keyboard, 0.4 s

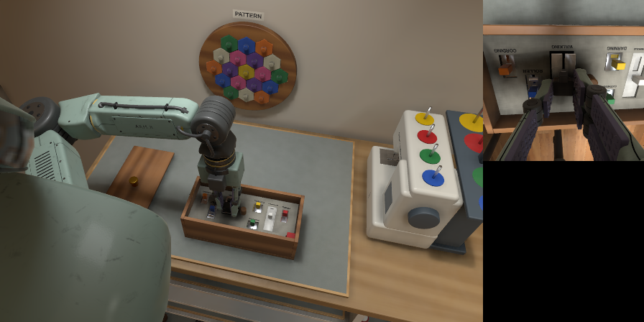R -34 687 465, 7 100 -6, 97 -9 -22, 23. Base. Camera 788, 0 76 65, 100 0 0

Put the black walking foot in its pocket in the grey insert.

> a2 f4 w3 x10
